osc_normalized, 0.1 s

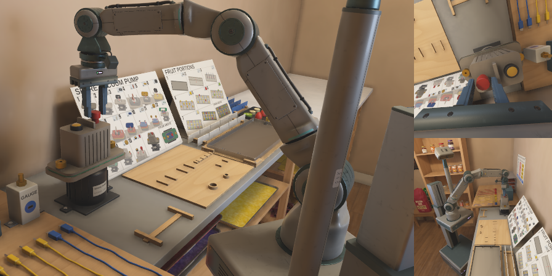R 494 413 250, 0 0 -100, -38 93 0, 33. Base. Camera -482 594 563, 82 -44 -35, -44 -89 9

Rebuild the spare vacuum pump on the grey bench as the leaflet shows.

[0.000, 0.002, -0.001, 0.000, 0.000, 0.000, 1.00, 0.000, 0.000, 0.000]
